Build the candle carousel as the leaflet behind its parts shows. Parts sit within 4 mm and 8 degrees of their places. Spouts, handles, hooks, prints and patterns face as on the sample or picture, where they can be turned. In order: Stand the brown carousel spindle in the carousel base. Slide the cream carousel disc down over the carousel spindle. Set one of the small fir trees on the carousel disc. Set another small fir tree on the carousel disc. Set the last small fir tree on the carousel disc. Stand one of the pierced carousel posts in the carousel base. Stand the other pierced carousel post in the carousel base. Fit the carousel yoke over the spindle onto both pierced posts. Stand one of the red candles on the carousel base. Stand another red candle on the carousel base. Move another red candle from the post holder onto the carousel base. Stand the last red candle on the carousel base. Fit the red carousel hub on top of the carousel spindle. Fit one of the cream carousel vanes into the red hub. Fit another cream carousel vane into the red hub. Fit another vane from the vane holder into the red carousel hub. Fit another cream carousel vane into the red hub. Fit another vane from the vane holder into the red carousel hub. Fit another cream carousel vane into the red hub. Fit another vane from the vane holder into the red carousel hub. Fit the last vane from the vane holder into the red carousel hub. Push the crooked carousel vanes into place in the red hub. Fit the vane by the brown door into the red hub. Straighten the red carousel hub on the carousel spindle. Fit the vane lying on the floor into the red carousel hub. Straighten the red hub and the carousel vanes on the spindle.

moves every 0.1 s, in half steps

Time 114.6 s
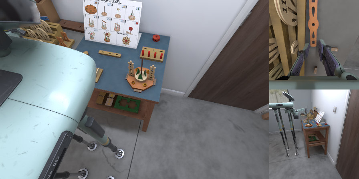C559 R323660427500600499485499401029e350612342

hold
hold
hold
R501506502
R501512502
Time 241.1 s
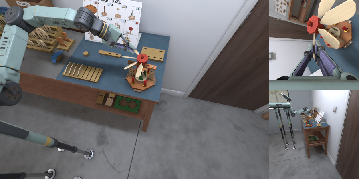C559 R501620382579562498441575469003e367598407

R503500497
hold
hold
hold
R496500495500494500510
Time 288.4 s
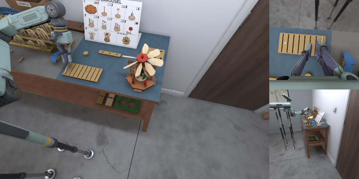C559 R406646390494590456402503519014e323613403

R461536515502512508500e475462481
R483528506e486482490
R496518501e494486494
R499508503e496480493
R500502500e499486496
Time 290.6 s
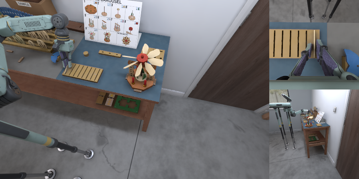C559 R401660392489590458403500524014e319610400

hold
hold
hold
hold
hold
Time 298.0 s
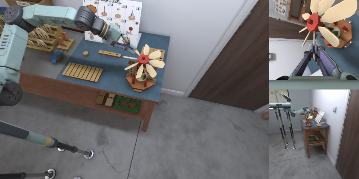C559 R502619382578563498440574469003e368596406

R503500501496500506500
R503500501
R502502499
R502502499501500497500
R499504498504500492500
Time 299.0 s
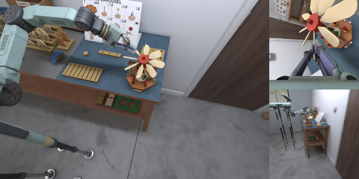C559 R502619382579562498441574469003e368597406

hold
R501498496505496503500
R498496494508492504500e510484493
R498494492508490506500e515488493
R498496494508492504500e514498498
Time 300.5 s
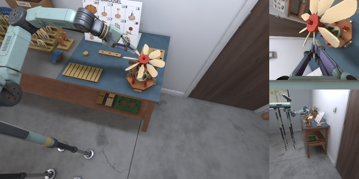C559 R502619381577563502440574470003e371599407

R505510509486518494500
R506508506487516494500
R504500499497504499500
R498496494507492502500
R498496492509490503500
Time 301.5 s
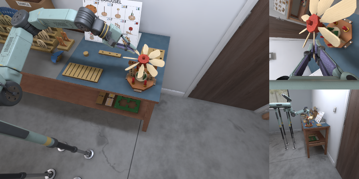C559 R502619381577563502440574469003e371602408

R498498494503494501500
R503504503492508496500
R505510509486516494500
R506508506487516494500
R502502499497504499500
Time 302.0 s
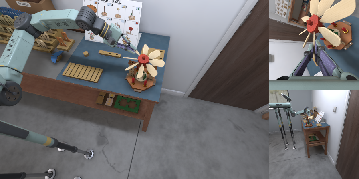C559 R502620382579561493441574468003e370607409

R498496492508490504500
R496492489514484506500
R496492489514486506500
R501498496503496503500
R503504503493508498500
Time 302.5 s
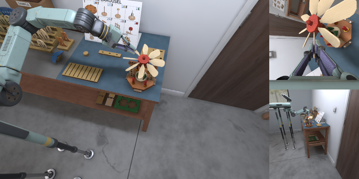C559 R502619380577564503440574468003e371599407

R507508508487516494500
R506508506487514494500
R503502501497504497500
R498496494508492504500
R497492490513486506500
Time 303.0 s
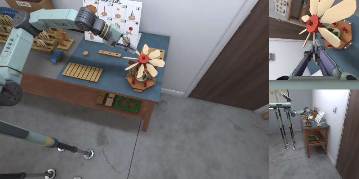C559 R502619381578562499440574468003e370604408

R496494489513486506500
R499500496503496501500
R503504503492508496500
R506508506488514495500
R506506504490514495500
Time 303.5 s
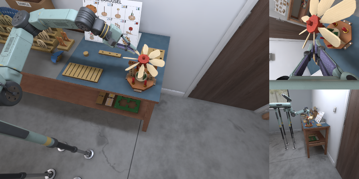C559 R502620381578562496440574468003e371603408

R502502499497504499500
R498496494507492502500
R497494490513486506500
R497494490510488505500
R501500497503498501500
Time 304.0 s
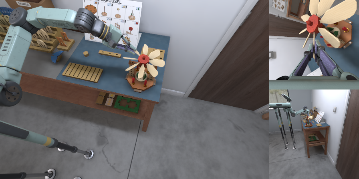C559 R502619380577563504441574468003e371599407

R503504503495508497500
hold
hold
R501500497500500500500
hold
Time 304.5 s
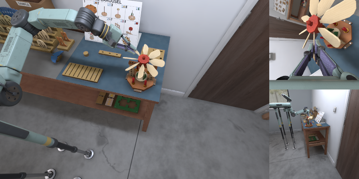C559 R502619380578563499441574468003e371602408

hold
R503504503495506497500
R503506503490510495500
R503502501497502499500
R498496494508492504500
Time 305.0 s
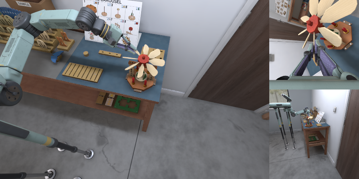C559 R503620381579561496441574468003e370605409

R496492489513486506500
R497494490512486505500
R501500497503498501500
R503504503493508498500
R504508507488514495500
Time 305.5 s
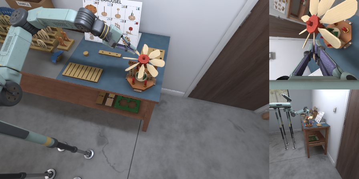C559 R502619380578563500441574468003e371600407

R506508504487514494500
R504502499497504499500
R498496494508492504500
R496492489513486506500
R497494490512486505500
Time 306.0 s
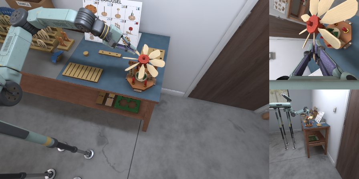C559 R502619380577563503441574468003e371600407

R501498497503496501500
R503504503493508498500
R504508507487516494500
R504508505489514493500
R502502499497504499500
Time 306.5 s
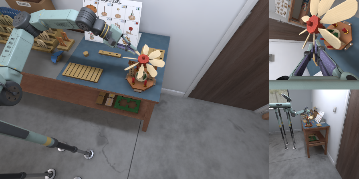C559 R503620381579561494441574468003e370605409

R499496492508492504500
R498492488513486506500
R497494490513486506500
R499500498503496501500
R503504503492508496500
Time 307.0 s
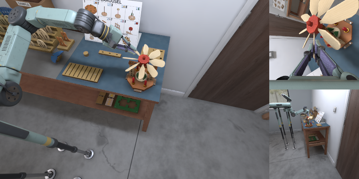C559 R502619380578563503441574468003e371598406

R504508507487516494500
R506506504490514495500
R502502499497502499500
R499496492508492504500
R497492490513486506500
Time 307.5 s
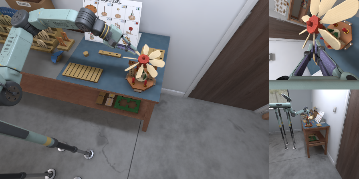C559 R503619380578562499441574468003e371602408

R497494490513486506500
R499498498503496501500
R503504503492508496500
R504508507487516494500
R504506505490514495500
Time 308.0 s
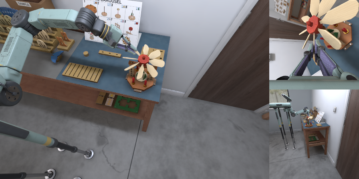C559 R503620381579561496441574468003e370602408

R502502499498502501500
R499496492507492502500
R497494490512488505500
R498494492510488505500
R499500498503496503500
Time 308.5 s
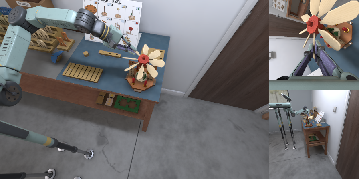C559 R502619379577564505441574468003e371598406

R503504501495506497500
R501504504492508496500
hold
hold
hold
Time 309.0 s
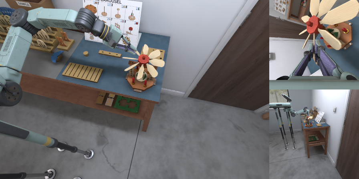C559 R503619380578562500441574468003e371601407

hold
R501500502
R499502504497500499500
R498502507496500499500
R496502508495500497500
R497502509495500497500
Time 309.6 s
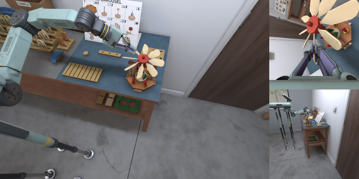C559 R502620381578562498441573466003e370602408

R497502509495498497500
R496500508495498497500
R497500505
hold
hold
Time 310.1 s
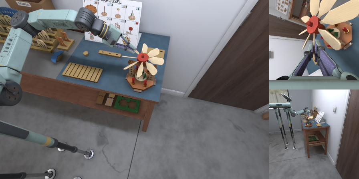C559 R502620383579561497443573464003e368604408

hold
hold
hold
R499500503
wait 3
R500500500
hold
hold
R500500500500500500510
R500500500500500500508
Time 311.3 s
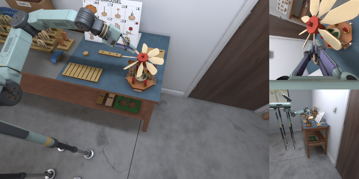C559 R502620383579561497442573464005e368604409

hold
hold
hold
hold
R492494501
R479486500
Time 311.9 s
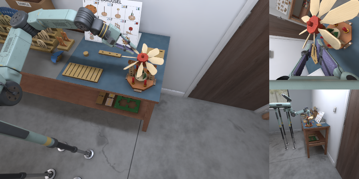C559 R500620383579561497443573464014e368604409

R466474500
R457466497500500500509
R454464488499500504500
R457472470500498513500
R462480453500496519500
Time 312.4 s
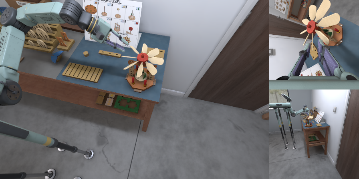C559 R489612379576565498439570463023e360599407

R463482445500494525500e519450481
R465486444501492529500e538470488
R465486442501492529500e554486491
R465486444498492528500e561498493
R465486444498494528500e561488487
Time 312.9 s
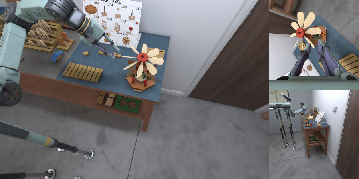C559 R480608364558581502427554458023e370592404

R468486445498494528500e562488484
R471486448498494526500e555484482
R476490459499496517500e535484485
R483494472499498511500
R491498486
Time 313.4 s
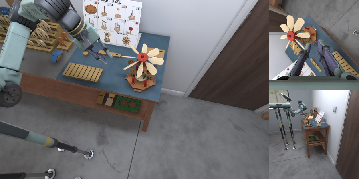C559 R473605354544590504421541455023e380588401

hold
hold
R500500500
hold
B500497500
B501493500
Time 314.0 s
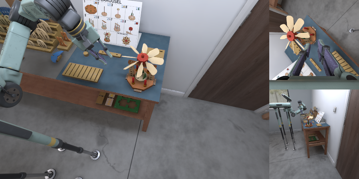C559 R474605354544590503420541455023e381588400

B502487500
B503482500
B503477500
B503472500
B504468500
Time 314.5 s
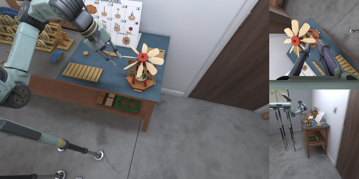C559 R485605352544590503420541455023e391588399

B505465500
B505463500
B505460500
B506457500
B506456500
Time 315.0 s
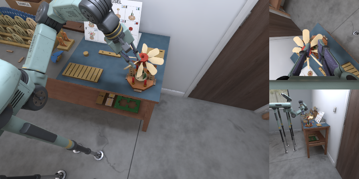C559 R507605350544590503420541455023e411588397

B506456500
B506457500
B506458500
B505459501
B505460501
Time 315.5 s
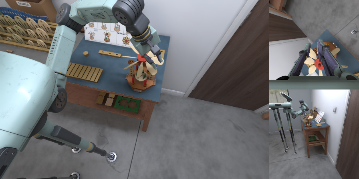C559 R529605347544590503421541455023e434588394

B505462500
B504466500
B504470500
B503475500
B503479500
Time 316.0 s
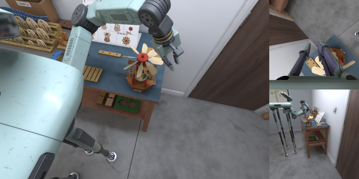C559 R545605345544590503420541455023e451588392

B502484500
B502489500
B501494500
hold
hold
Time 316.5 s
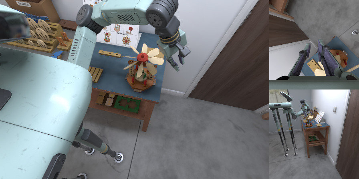C559 R549605345544590503420541455023e456588392

hold
R496504499499500504500
R489506499499498509500
R482508497499496515500
R478512497499494521500
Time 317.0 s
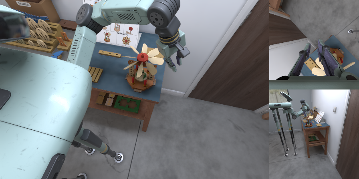C559 R547607345537593503418534453023e457587391

R475516495498492526500
R471518495495492531500
R471518495496492533500
R473518494496492535500
R478520497495492531500
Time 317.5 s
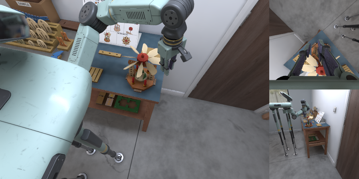C559 R539611343509600502416508446023e462583387

R482524497495492525500
R489526499498496513500
R496522499499498504500
R497514499
R498508501
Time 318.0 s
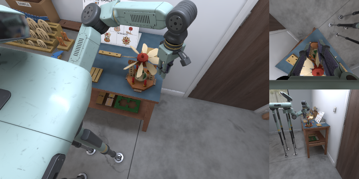C559 R537617343500600500417500444023e464584387

hold
R500500500
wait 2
R496518501
R492536502
R495538504
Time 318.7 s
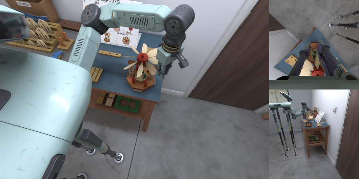C559 R536620343500600500417500444023e463586389

R499524503
R497510503
R494504506
R496498508
R500494506
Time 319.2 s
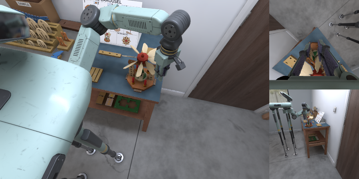C559 R536623344500600500417500444023e462588390

R502492506
R501494504501502502500
R499496504
R498500507500500500500
R497500505
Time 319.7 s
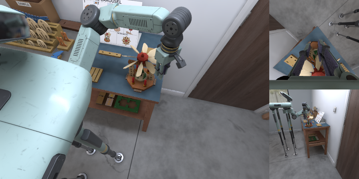C559 R536622346500600500417500444023e462588390

hold
R501500497
R503500495
R503500495
hold
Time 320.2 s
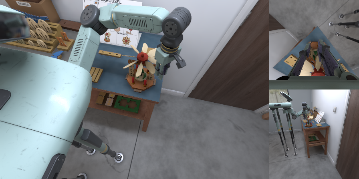C559 R536622345500600500417500444023e462587390

hold
hold
R500488500
R499474498
R490460495500504500500
R479454492500508500500
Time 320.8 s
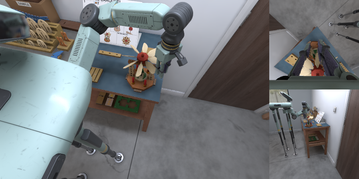C559 R535617345500600500417500445023e462585389

R469468489500520500500
R467486488500530500500
R464498486501536502500
R466500486501536502500
R466500486500538500500
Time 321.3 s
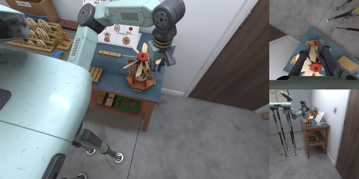C559 R526613342500600501405500468023e459586390

R464500486498538501500
R464500486498536501500e485508507
R466500486501536502500e478494503
R466500486501536502500e482496504
R466502486500536500500e490508507
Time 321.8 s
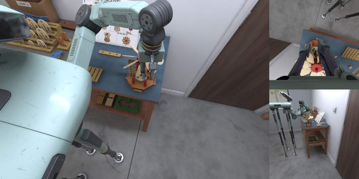C559 R517613338500600500400500501023e455588392

R469508487500532500500e483504506
R474514490498526501500e475496502
R481520493499516503500e478498503
R491522497
R497516499
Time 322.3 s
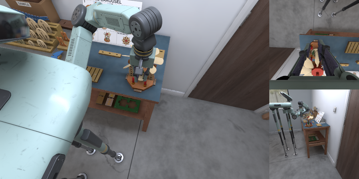C559 R511617335500600500402500521023e450589393

R500508500
hold
hold
hold
R501516502
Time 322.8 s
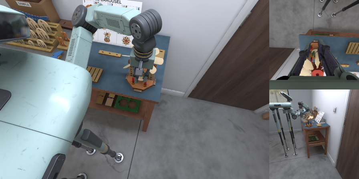C559 R511618335500600500402500520023e450589393

R503532501
R503532501
R501522502
R500510506499500498500
R501504510
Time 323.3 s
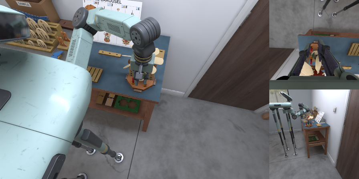C559 R512624337500600500402500520023e450593395

R502498508
R503494503
R504494499
R502494499
R503494501
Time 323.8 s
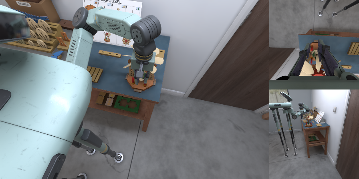C559 R512623337500600500402500520023e450593395

R503494501
R503496501
R501498504
R500500506
R501500508
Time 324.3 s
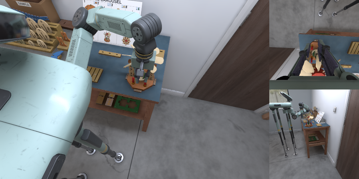C559 R513622338500600500402500520023e450592395

hold
hold
R499502496
R500502494
R500500494
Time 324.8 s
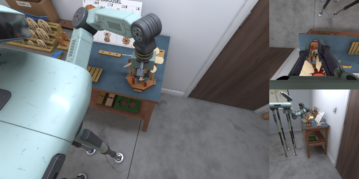C559 R513622338500600500402500520023e450592395

hold
hold
hold
R497504499
R497506499
R497508499
